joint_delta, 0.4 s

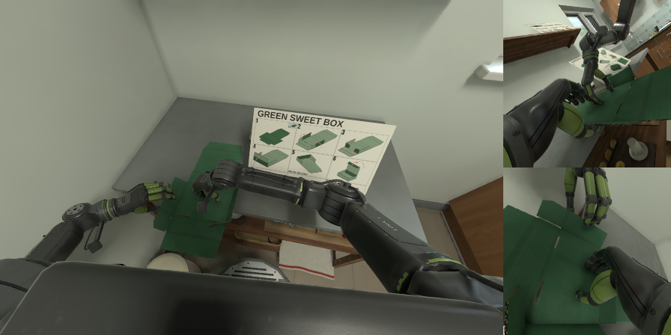R joints 50 -1 -82 86 41 -61 14, 360 189 838, -1 -5 -100, 35 93 -5, 52, tips 15 13 124, 21 79 125, 4 81 125, -12 82 122, -28 83 109. L joints -29 46 14 92 138 -67 -106, 316 318 870, 35 -61 -71, -35 62 -70, 55, tips 14 -10 125, 21 -81 125, 4 -81 125, -12 -82 122, -27 -84 109. Torso joints 476. Base. Head 5 55. Camera 92 9 1434, 57 5 -82, 9 -100 0

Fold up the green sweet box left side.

R499496496491500497499505t500500500i501510500m500501501r500500500l500501500 L465487499599476570535496t502496499i500500500m500500500r500501500l500500499 B500500500
